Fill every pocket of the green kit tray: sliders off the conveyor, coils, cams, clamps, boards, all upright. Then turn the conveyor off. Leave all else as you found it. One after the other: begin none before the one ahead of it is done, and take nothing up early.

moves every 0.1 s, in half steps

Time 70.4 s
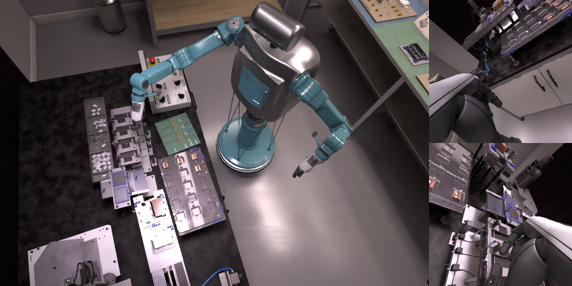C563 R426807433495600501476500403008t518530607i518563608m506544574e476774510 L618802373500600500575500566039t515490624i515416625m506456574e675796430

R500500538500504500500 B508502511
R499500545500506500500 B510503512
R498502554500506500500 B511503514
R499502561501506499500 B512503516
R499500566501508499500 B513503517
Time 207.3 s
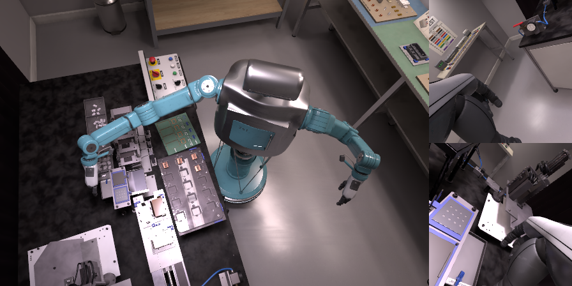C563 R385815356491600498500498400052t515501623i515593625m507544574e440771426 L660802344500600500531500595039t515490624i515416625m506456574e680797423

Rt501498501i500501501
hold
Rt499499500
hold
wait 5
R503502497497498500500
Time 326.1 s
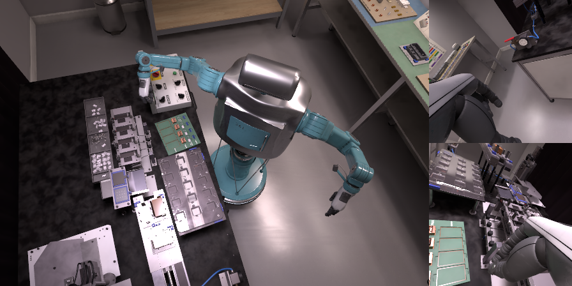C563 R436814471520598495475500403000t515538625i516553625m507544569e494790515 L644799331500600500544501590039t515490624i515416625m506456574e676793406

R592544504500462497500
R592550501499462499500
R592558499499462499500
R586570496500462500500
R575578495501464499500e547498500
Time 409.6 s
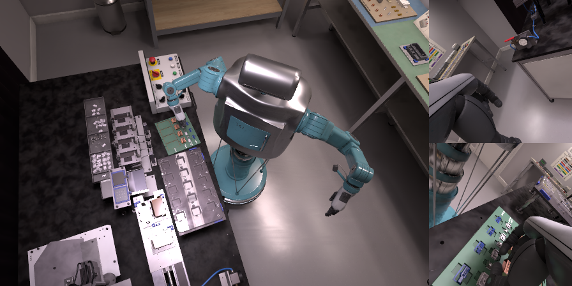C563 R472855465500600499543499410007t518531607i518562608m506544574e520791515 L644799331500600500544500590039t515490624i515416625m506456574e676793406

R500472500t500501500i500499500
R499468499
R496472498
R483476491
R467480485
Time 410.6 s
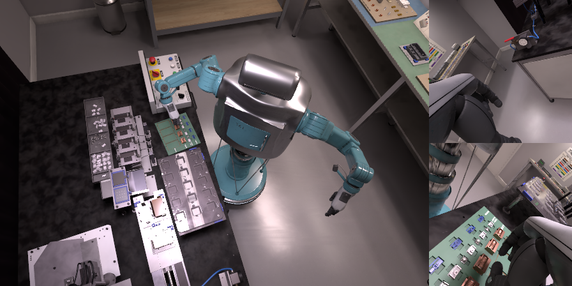C563 R464845461500600500543500410006t518532606i518562608m506544574e511790516 L644799331500600500544500590039t515490624i515416625m506456574e676793406

R508512506i500498500
R521526511500496500500t500500499i500498499
R531540515500494500500t500502499i500497499m500500498
R535548519500492500500t500500499i500499500m500500501
R528546515t500502499i500498499m500500499
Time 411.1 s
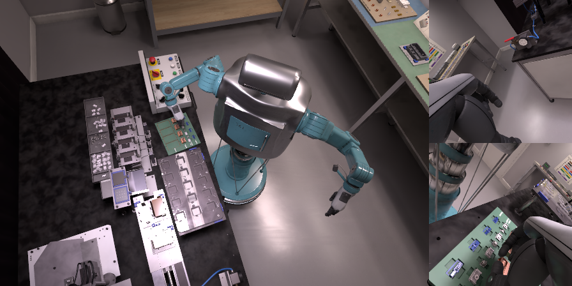C563 R471854464500600500547500412004t518533606i518560608m506543573e516791516 L644799331500600500544500590039t515490624i515416625m506456574e676793406

R515538508t500501501i500501500m500500501
R506526503500498500500m500500501
R501516501
R500510500500500500500
R500508500
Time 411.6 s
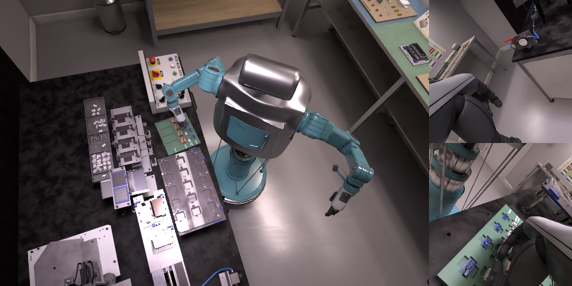C563 R472860465500600500548500412003t518534607i518561608m506543574e517792515 L644799331500600500544500590039t515490624i515416625m506456574e676793406

hold
hold
Rt500502500i500497500
Rt500504500i501495500
hold
Rt500503500i501495500
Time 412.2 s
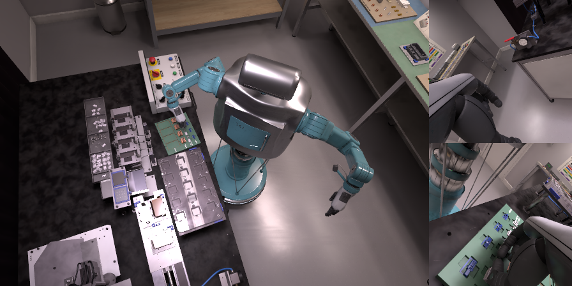C563 R472860465500600500548500412000t518537607i519556608m506543574e517792515 L644799331500600500544500590039t515490624i515416625m506456574e676793406

Rt500497500i500495500
Ri500495500
Rt500500498i500499499
Rt500504498i500499499m500500497
Ri500499499
Rm500500497
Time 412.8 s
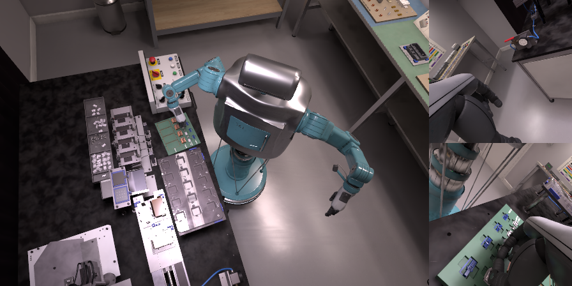C563 R472860465500600500548500412000t518537605i519553607m506544573e517792515 L644799331500600500544500590039t515490624i515416625m506456574e676793406

Rm500500497
Rm500500497
Ri500499500m500500497
hold
R500500500
R499498499
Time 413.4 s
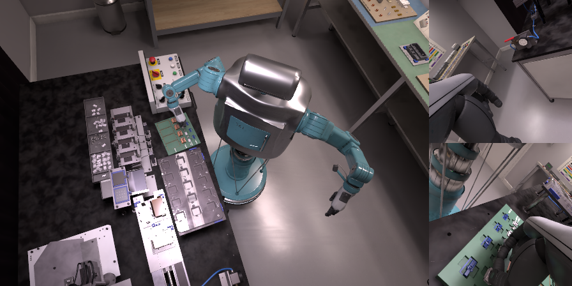C563 R472860465500600500548500412000t518538605i519552607m507544568e517792515 L644799331500600500544500590039t515490624i515416625m506456574e676793406

R499494499
R500490500i500499500
R500486500500502500500t500501500
R500484497500506500500
R501490499e510502496
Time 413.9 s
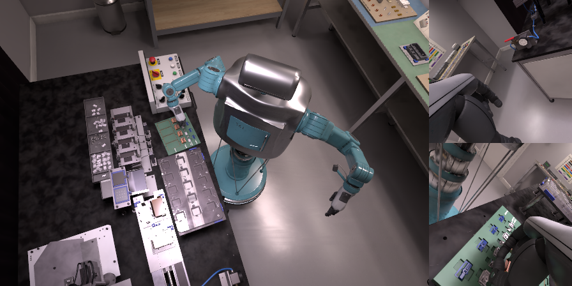C563 R472857465500600500546500411000t518538605i519552607m507544568e518791515 L644799331500600500544500590039t515490624i515416625m506456574e676793406

Rt500502500i500499500
hold
R500500500
Rt500499500i500501500
Rt500496500i499506500m500500502
Rt500493501i499510501m500501504
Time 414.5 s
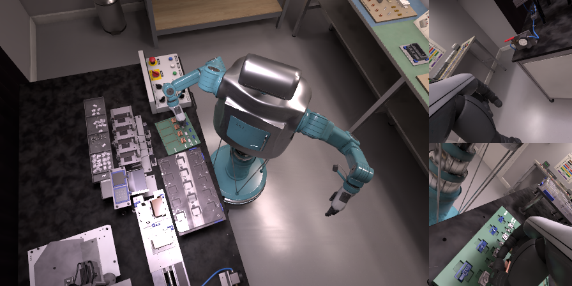C563 R472857465500600500546500411000t518537606i519555607m507544569e519792515 L644799331500600500544500590039t515490624i515416625m506456574e676793406

Rt500493501i499510501
Rm500501503
hold
Rt500499500m500499503
hold
R500496500
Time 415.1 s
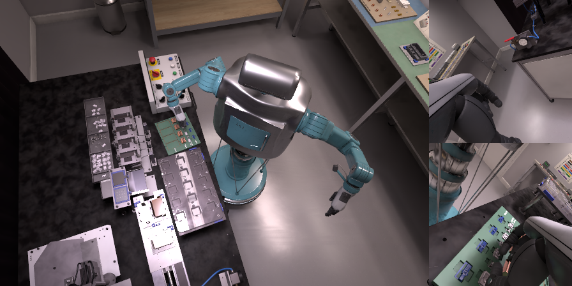C563 R472857465500600500546500411007t517531607i518563608m507543574e519792515 L644799331500600500544500590039t515490624i515416625m506456574e676793406

R500492500t500501500i500498500
R500482500t500502499i500498499m500500499
R500472500t500501500i500499500m499500500
R499470499
R496472498
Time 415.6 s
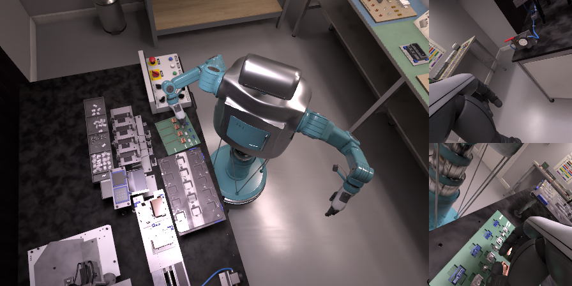C563 R472851465500600500546500411006t518532606i518562608m506543574e519790516 L644799331500600500544500590039t515490624i515416625m506456574e676793406

R483474491500502500500
R468478483500504500500
R464482482500504500500
R469486485
R482492490500502500500
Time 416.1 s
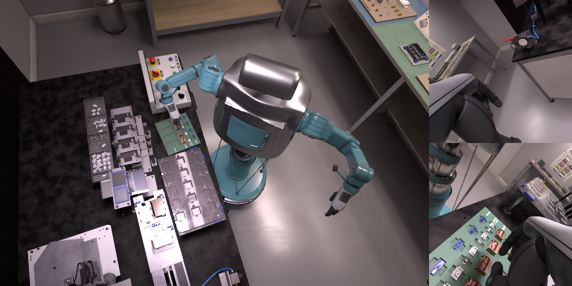C563 R465846461500600500544500410006t518532606i518562608m506543574e512790516 L644799331500600500544500590039t515490624i515416625m506456574e676793406

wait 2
R500500500
Ri500498500
R507508504i500498499
R517522509i500499500
R526536516t500501499i500499499
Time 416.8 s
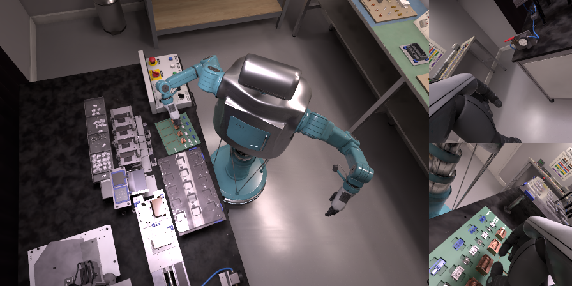C563 R465847461500600500543500410005t517532607i518561608m506543574e513791516 L644799331500600500544500590039t515490624i515416625m506456574e676793406

R535544522t500502499i500497499m501500498
R532546519t500501500i500499500m501500500
R519540512i500501500
R508530503i500501501m500500501
R503520500
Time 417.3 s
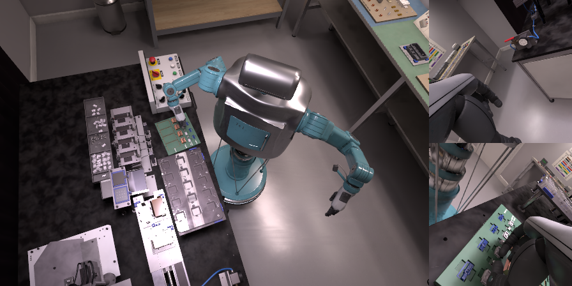C563 R472858465500600500543500410003t517534606i518560608m507543574e519791515 L644799331500600500544500590039t515490624i515416625m506456574e676793406

R500512500
R500508500
hold
R500502500
hold
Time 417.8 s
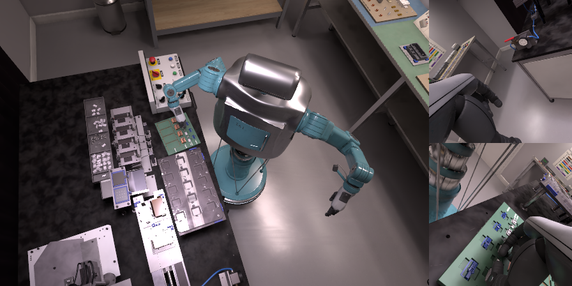C563 R472860465500600500543500410003t517534606i518560608m507543574e519792514 L644799331500600500544500590039t515490624i515416625m506456574e676793406

R500500497
R502500496i500500499
R502500496
R502500496
R502500496
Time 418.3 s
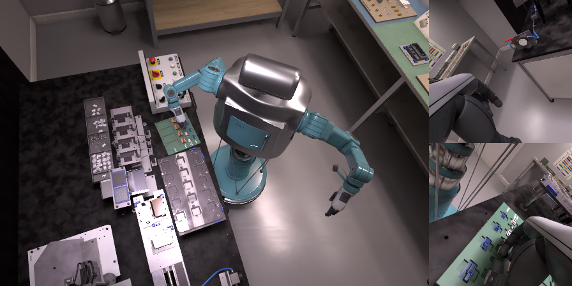C563 R472860464500600500543500410004t517533606i518560607m507543574e519792514 L644799331500600500544500590039t515490624i515416625m506456574e676793406

hold
hold
hold
R498500504
R498498504
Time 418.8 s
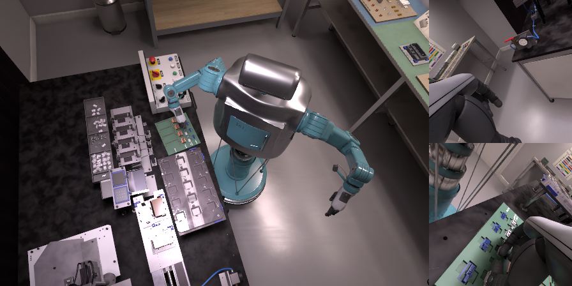C563 R473860464500600500543500410004t517533606i518560607m507543574e519792514 L644799331500600500544500590039t515490624i515416625m506456574e676793406

R500492503
R500486500
R500482500e503498500
R499480490
R498482477
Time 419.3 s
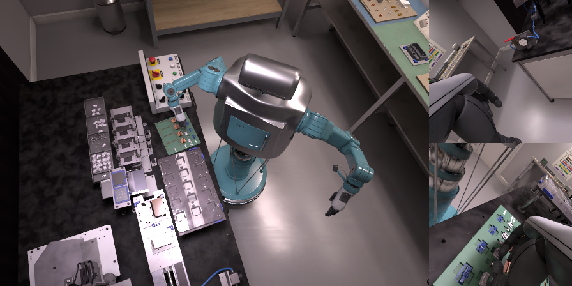C563 R472856464500600500543500410004t517533606i518560607m507543574e520792514 L644799331500600500544501590039t515490624i515416625m506456574e676792406

R498480463
R499474452
R499476452
R498480460
R499488476
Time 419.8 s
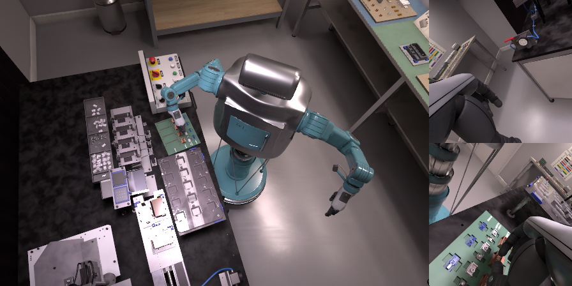C563 R472851453500600500543500410004t517533606i518560607m507543574e516794513 L644799331500600500544500590039t515490624i515416625m506456574e676792406

hold
R501500499
hold
hold
R510510505
R524524511
